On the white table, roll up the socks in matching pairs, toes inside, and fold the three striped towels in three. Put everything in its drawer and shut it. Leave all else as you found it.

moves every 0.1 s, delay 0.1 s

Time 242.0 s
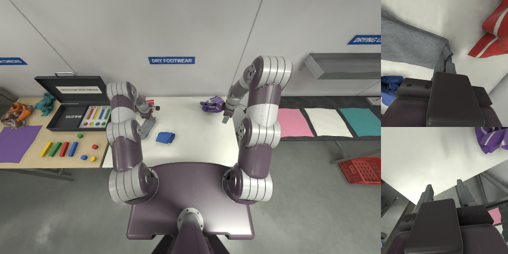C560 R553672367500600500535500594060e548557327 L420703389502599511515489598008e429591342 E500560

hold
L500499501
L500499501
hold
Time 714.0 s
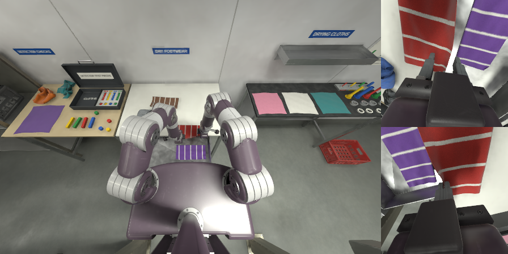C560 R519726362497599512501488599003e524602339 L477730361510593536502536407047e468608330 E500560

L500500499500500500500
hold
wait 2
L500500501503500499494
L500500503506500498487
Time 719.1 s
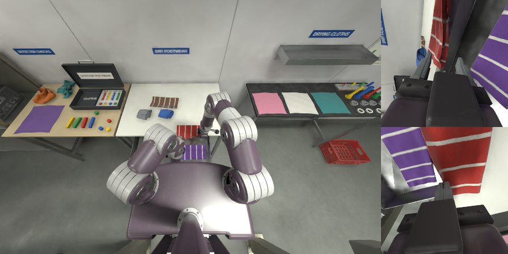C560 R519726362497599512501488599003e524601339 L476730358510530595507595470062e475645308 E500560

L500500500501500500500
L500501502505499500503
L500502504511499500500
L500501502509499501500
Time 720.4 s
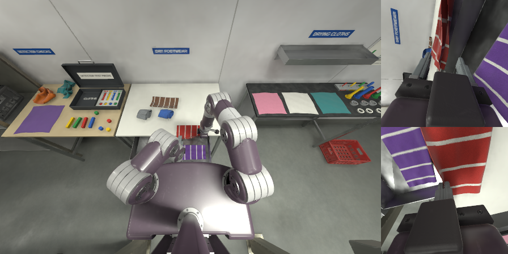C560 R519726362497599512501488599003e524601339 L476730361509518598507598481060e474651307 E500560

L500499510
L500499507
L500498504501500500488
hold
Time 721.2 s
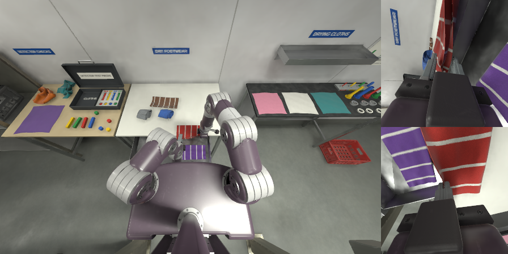C560 R519726362497599512501488599003e524601339 L476730365508518598507598481028e473651309 E500560

L500498498500500500493
L500498498
L500498498499500500492
L500498498
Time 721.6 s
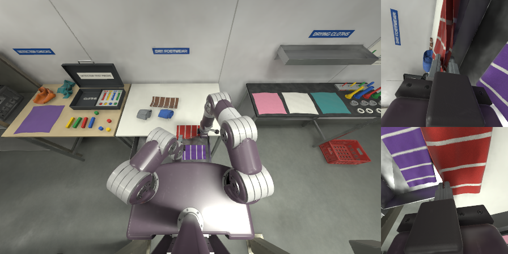C560 R519726362497599512501488599003e524601339 L476729365508518598507598481014e473650309 E500560

L500498498499500500495
L500498499499500500500
L500499499499500500495
L500499499499500500495
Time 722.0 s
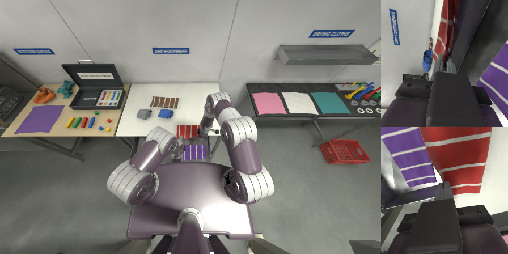C560 R519726362497599512501488599003e524601339 L476728364508520598507598479009e473649310 E500560

L500499499
L499499499499500500500
hold
hold
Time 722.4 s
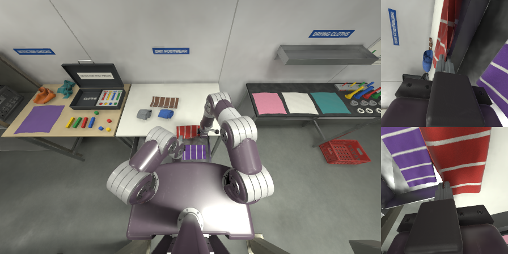C560 R519726362497599512501488599003e524601339 L476728364508521597507597478004e473648310 E500560

hold
hold
R500497499 L501497499493501500500
R500494499 L501493499487501499500
R499493499501500500500 L500491499484502499500
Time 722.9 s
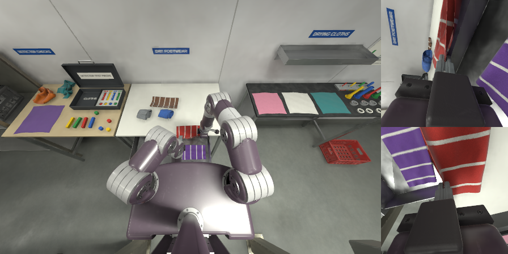C560 R519726362497599512501488599003e524600339 L477727364509527596506596472004e474642313 E500560

R499492499 L500490498484502499500
R499491499501500500500 L500490498484502499500
R500491498 L500490499484502499500
R500491499 L500490500483501500500
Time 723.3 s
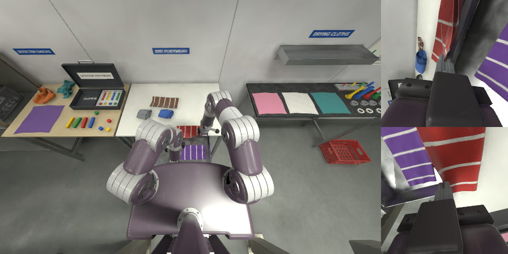C560 R518723362497599513501487599003e524597337 L476724363512548587507587451004e472626319 E500560

R500491500 L500489500484501500500
R500491500 L500488500484501500500
R500490500 L500488500484501501500
R499489501 L499487501484501501500
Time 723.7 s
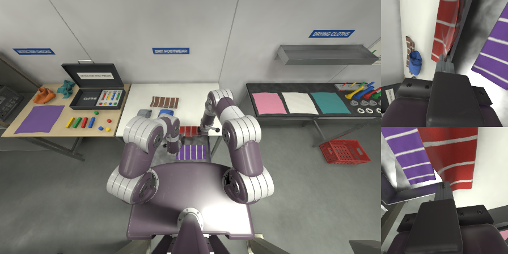C560 R519719362497599513501487599003e524594337 L476719364513567573506573432004e470610323 E500560

R500488500 L500487501484501501500
R500489500 L500487500484501501500
R500488500 L500487500484501501500
R499487500 L499485500485501502500
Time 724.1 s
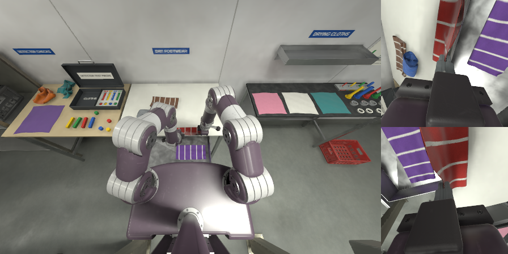C560 R518714363497599513501487599003e524590337 L477715364513582556504556417004e467597326 E500560

R499485499 L499484500485500503500
R500484498 L499483499486500503500
R500484499 L499483499486500503500
R499487499 L499486500486500504500
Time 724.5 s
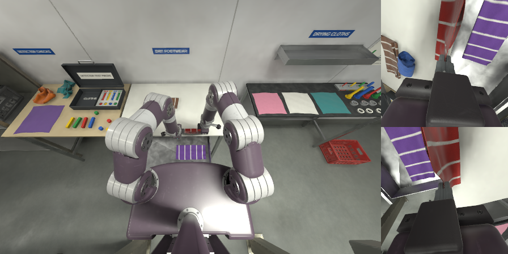C560 R518708363497599513501487599003e525583336 L476708364510592538502538408004e466587327 E500560

R499491498 L499490499486500504500
R499497493 L500495494488500503500
R499501487 L500500487490500502500
R499504483499500500500 L500504483491500502500
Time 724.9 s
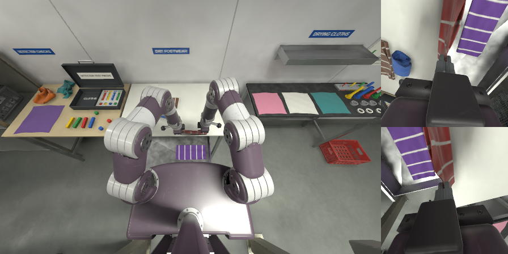C560 R518706361497599513501487599003e524581335 L476705362506598521500521402004e466584328 E500560

R500506484 L499507484492500502500
R500509489499500500500 L499510490495500502500
R500512496 L500511496
R499515500 L500514499
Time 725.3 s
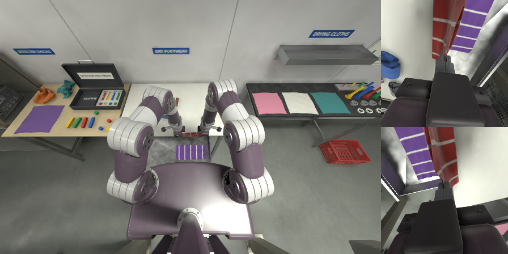C560 R518709356497599512501488599003e523584336 L476709358504599511500511401004e468587330 E500560

R500518500 L500517500
R500521500 L500521500
R500523500 L500524500
R500526500 L500526501
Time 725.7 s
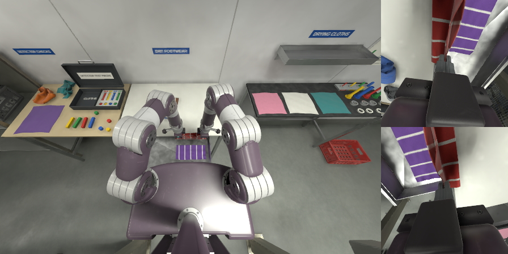C560 R518718357497599511501489599003e523593338 L476717358503599511500511401004e468595332 E500560

R500526501e498526510 L500526501e504523516
R500517501e499517507 L500517500
hold
hold
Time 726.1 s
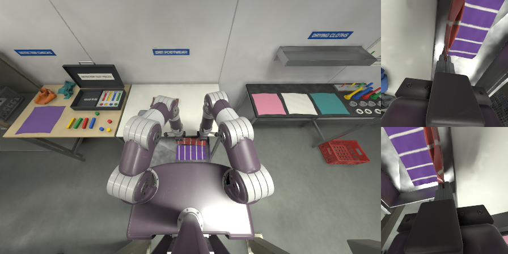C560 R518729357497599511501489599003e522603340 L476729358503599511500511401004e469604335 E500560

R500497498
hold
hold
hold
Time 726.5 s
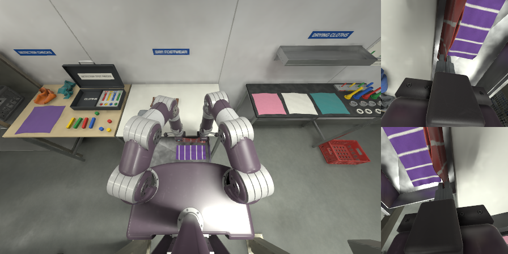C560 R518728357496599512501488599003e522602340 L476728358504599511500512401004e469604336 E500560

Re500500501 Le498502494
hold
hold
hold
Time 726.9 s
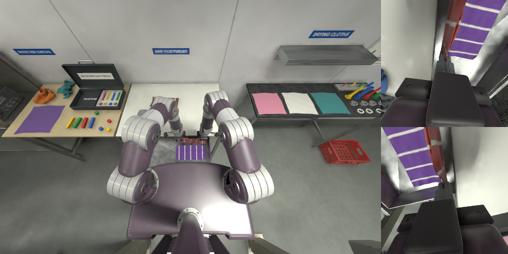C560 R518727357496599512501488599003e522601340 L476727358504599511500511401004e469603334 E500560

hold
hold
hold
hold
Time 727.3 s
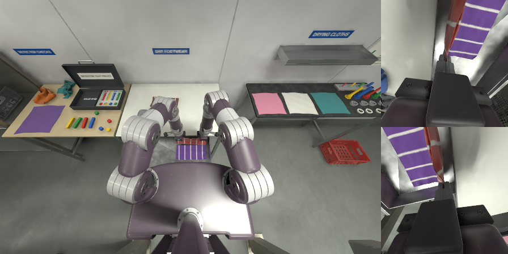C560 R518727357496599511501489599003e522601340 L476727358504599511500511401004e469603334 E500560

hold
hold
hold
hold
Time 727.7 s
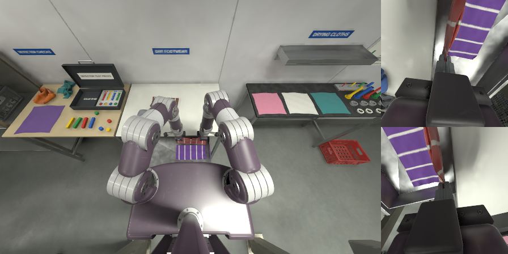C560 R518727357497599512501488599003e522601340 L476727358504599511500511401004e469603334 E500560

hold
hold
hold
hold
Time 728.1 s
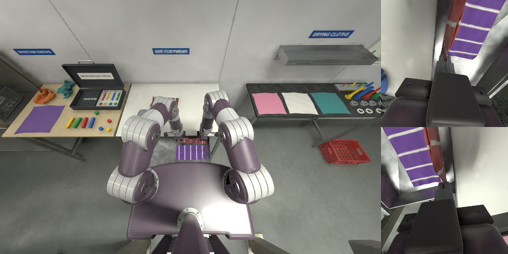C560 R518727357497599512501488599003e522601340 L476727358504599511500511401004e469603334 E500560

hold
hold
hold
hold
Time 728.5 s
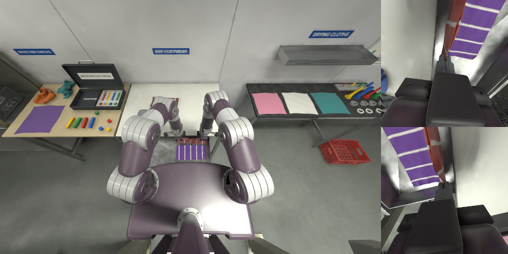C560 R518727357497599512501488599003e522601340 L476727358504599511500511401004e469603334 E500560

hold
hold
hold
hold
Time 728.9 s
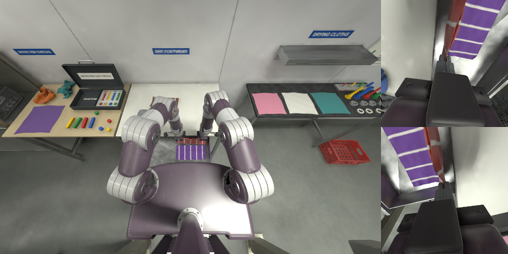C560 R518727357497599512501488599003e522601340 L476727358504599511500511401004e469603334 E500560

hold
hold
hold
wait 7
R500505498501500500500 L500505497501500500500
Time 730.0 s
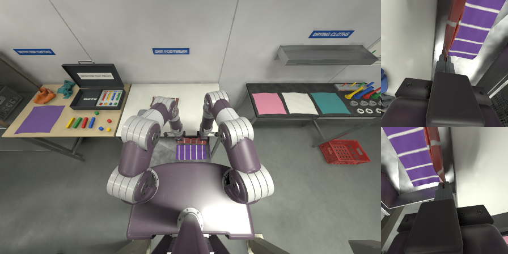C560 R518727357497599512501488599003e522601340 L476727358504599511500511401004e469603334 E500560

R501511496502500500500 L499510494502500499500e502509506
R501513494503500501500 L499512492503500499500
R500512493503500501500 L499512491503500499500
R500511489503500501500 L500511488503499499500
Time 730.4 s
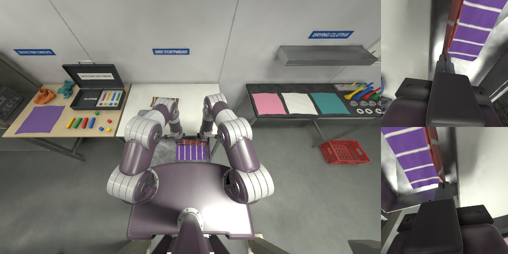C560 R518733355496599515501485599003e522607340 L475733356505599515500515401004e469608335 E500560

R500510486504501501500 L500510486504499498500
R500509484505501502500 L500509485505499498500
R500509484505501502500 L500509484505499498500
R500508485504501502500 L500509484504499499500
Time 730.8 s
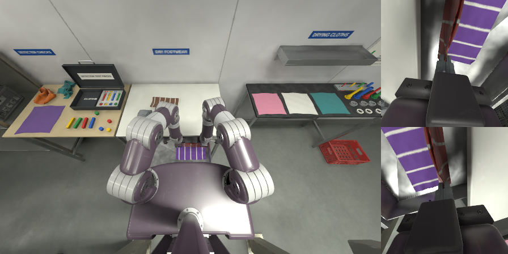C560 R518737350494598521502479598003e521612339 L475737350507598521502521402004e470612333 E500560

R500508486503502501500 L500508485503498499500
R500508486503502501500 L500507486502498498500
R500507486503502501500 L499507486503499498500
R500506486503501502500 L499507486503499499500
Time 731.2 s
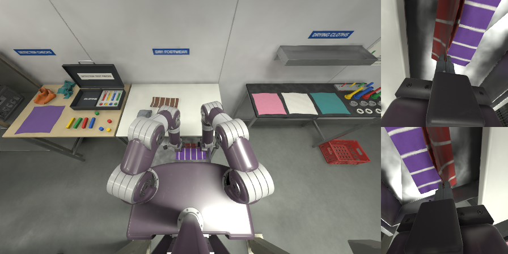C560 R518741344493597525505475597003e519616337 L475741345508596525505525403004e471616331 E500560

R500507486503501502500 L500507486503498499500
R500508486503501501500 L500507486503498499500
R500508487503502500500 L500508487502499499500
R500508487503502500500 L499509487502499499500
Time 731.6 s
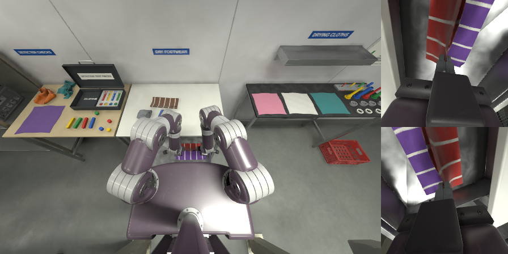C560 R517744339492595529508472596003e517622335 L475744339509595529507528404004e473621329 E500560

R500509487502502501500 L499509488502498499500
R500510488502501501500 L500510487502498499500
R500511489502501501500 L500510487502499500500
R500512488503502500500 L500511488503499500500
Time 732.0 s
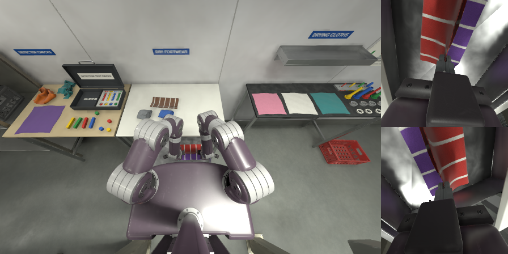C560 R518749334491594532510469595003e515628333 L475749334509594532510531405004e475626326 E500560

R500512489503502500500 L500513490503499499500
R500514490502501500500 L499514490502499499500
R499514492502501500500 L499514492502498500500
R500509494 L500509494
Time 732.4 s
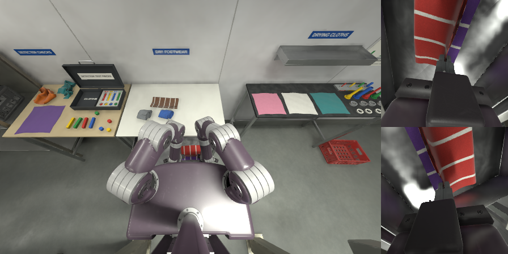C560 R517755330492593535512466593003e513636329 L475755331509593535512534407004e477634323 E500560

R500502497 L500502497501500500500
hold
hold
hold
R500499500499500500510 L500499501499500500513
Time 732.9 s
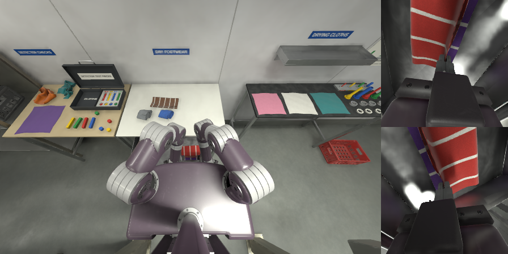C560 R517756330492593536512465593003e512636328 L475755330509593536512535407004e477635322 E500560

R500499501499500500521 L500499502498500500530
R500499501498500500500 L501499503498500501500
R500499500498500500500 L499499502498500501500
R500499498496500499500 L493499500496500501500
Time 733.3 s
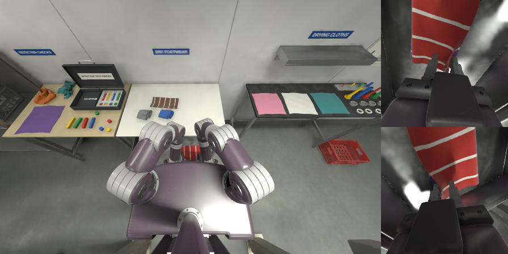C560 R517756330492594534512468594024e513635329 L475755331508594533512532406034e476634323 E500560

R500499496494500498500 L486499497494500501494
R500498492494500499500 L487498492494500501500
R500498488495500500497 L492498486495500501488
R500498485495500500497 L497498483495500501500
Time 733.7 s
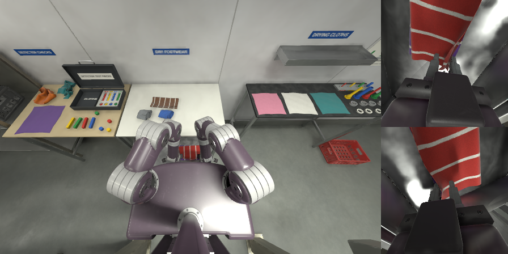C560 R518755328494596526512474596024e513633330 L471755329507596526511525404022e472632326 E500560

R500496485495500500506 L499496483495500500506
R500489490497499500500 L500488489497501500500
R500481495498498501509 L500480495498502499506
R500473498498497501500 L500473498498503499500
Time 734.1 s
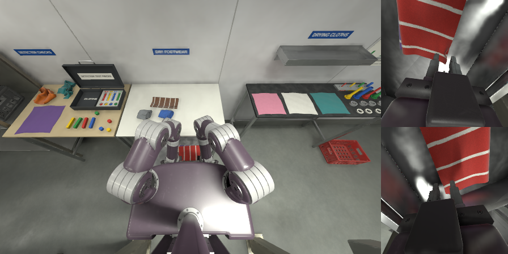C560 R517752323493598521511480597034e512629331 L470752324507598521510520403035e472627327 E500560

R500469500498497501500 L500469499
R500469502499497500500 L501470502499502500500
R500472505499498499505 L501473505498503501505
R499474510498498498500 L501474510498503502500
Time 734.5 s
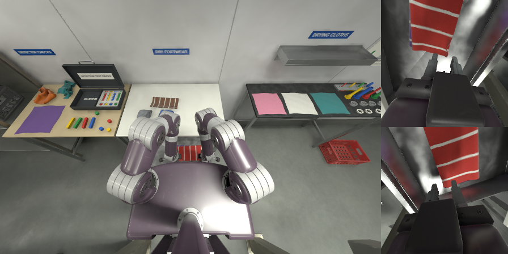C560 R517740324492598518507482598039e513616333 L470740324508598518507518402040e471615329 E500560

R498475515498498498503 L501475515498502502503
R498476519498498498500 L501476520498502502500
R497477523498498499503 L502476524498502502503
R497477527498498499500 L502477526498502502500
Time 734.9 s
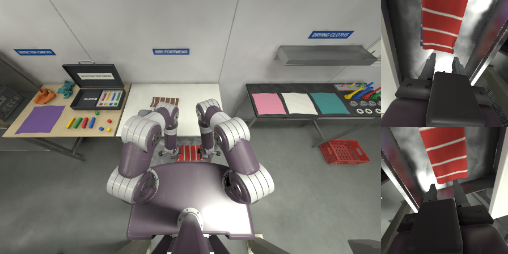C560 R516728332494599515503485599045e515603335 L471728333506599515502515401045e470603331 E500560

R497479527498498498500 L502479527499502502500
R498487517 L502487518
R499495506
L500499499
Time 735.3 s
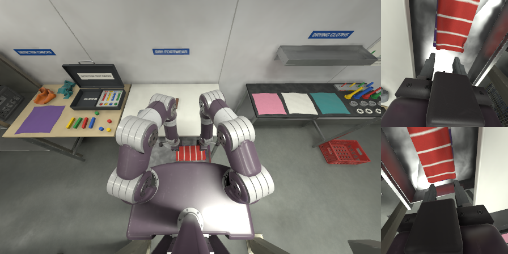C560 R516723339495599513501487599045e517596336 L471723340505599513501513401045e469596331 E500560

hold
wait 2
L500500499
hold
hold
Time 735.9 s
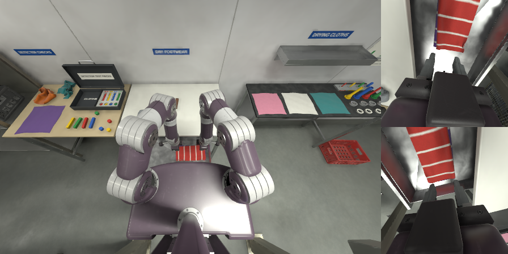C560 R516723339495599513501487599045e517596336 L471723340505599514501514401045e469597332 E500560

hold
R504485515499499500512 L501486515499500501512
R508473530498499499525 L501473532498500501525
R508471537498500498500 L502471539498500501500
R506477535498501498507 L501478536498500501507
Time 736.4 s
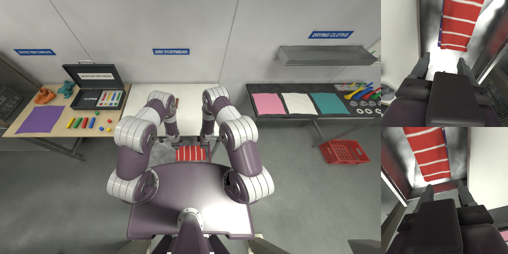C560 R518716348496599511500489599070e522588337 L471716349504599512500512401070e467589333 E500560

R503485526 L501485527498500501500
R501492517499500499500 L500492517
R501495513 L500495512499500500500
R502496511499500499500 L500496511
